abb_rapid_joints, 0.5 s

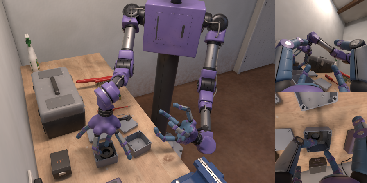R joints 53 -4 56 36 -122 57, 795 -222 80, 20 -4 -98, 95 -23 20, 40, tips 0 -31 178, 131 0 169, 0 29 178, -132 0 168. L joints 27 0 54 -91 112 -163, 641 38 177, 7 -81 58, -49 49 73, 124, tips 0 72 179, 72 0 178, 0 -71 179, -71 0 178. Camera 1412 18 887, -79 -12 -60, -19 98 4
T_ROB_R: MoveAbsJ [53.0,-4.4,56.4,36.1,-121.7,57.0], vmax, fine, tool0;
T_ROB_R: g_MoveTo 39.9;
T_ROB_R: Set_thumb [0.0,-30.7,178.4];
T_ROB_R: Set_index [131.3,0.1,168.7];
T_ROB_R: Set_middle [-0.2,28.8,177.8];
T_ROB_R: Set_ring [-132.5,0.1,168.0];
T_ROB_L: MoveAbsJ [26.6,-0.3,54.0,-90.7,111.7,-163.4], vmax, fine, tool0;
T_ROB_L: g_MoveTo 123.6;
T_ROB_L: Set_thumb [0.0,72.0,179.0];
T_ROB_L: Set_index [71.5,0.1,178.4];
T_ROB_L: Set_middle [0.1,-71.2,178.6];
T_ROB_L: Set_ring [-71.5,-0.1,178.4];

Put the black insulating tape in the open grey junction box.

T_ROB_R: MoveAbsJ [40.9,-5.7,83.9,35.5,-123.6,56.5], vmax, fine, tool0;
T_ROB_R: g_MoveTo 49.8;
T_ROB_R: Set_thumb [0.0,-35.0,178.4];
T_ROB_R: Set_index [145.3,0.1,158.0];
T_ROB_R: Set_middle [-0.2,34.4,178.6];
T_ROB_R: Set_ring [-145.1,0.1,158.6];
T_ROB_L: g_MoveTo 123.7;
T_ROB_L: Set_thumb [0.0,71.9,179.1];
T_ROB_L: Set_index [72.0,0.1,178.5];
T_ROB_L: Set_ring [-71.9,-0.1,178.4];
